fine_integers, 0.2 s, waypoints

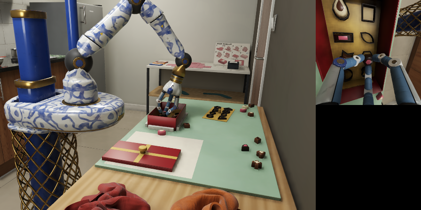R 383 192 47, -29 -12 -95, -86 46 20, 23, tips 0 -19 146, 16 10 147, -18 10 146. Base. Camera 672 -929 424, -27 92 -29, 96 28 2
38322,19186,4701,14853,-24052,-644,2269,0,-1926,14631,1607,960,14684,-1751,978,14649,0,0,0

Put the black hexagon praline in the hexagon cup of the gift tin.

38234,19150,4661,14846,-24031,-587,825,0,-1737,14651,1270,699,14541,-1472,827,14553,-4,-22,-6
